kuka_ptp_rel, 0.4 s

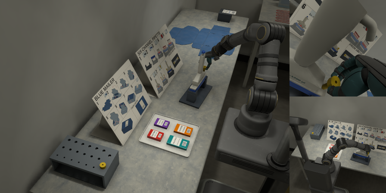R joints 81 27 25 106 28 24 -63, 361 -367 152, -2 1 -100, 93 -35 -2, 16, tips 12 25 104, 20 53 105, 5 53 105. Torso joints 572. Base. Camera 172 975 991, 30 -72 -63, -92 -39 2

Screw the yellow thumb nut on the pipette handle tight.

PTP_REL {A1 -0.14, A2 -0.10, A3 -0.21, A4 0.09, A5 -0.18, A6 -0.28, A7 1.32}
GRIP(3.3)
SET_thumb({thumb_x -4.0, thumb_y -23.6, thumb_z 8.8})
SET_index({index_x 1.7, index_y 12.0, index_z 4.1})
SET_middle({middle_x 0.0, middle_y 12.1, middle_z 5.0})
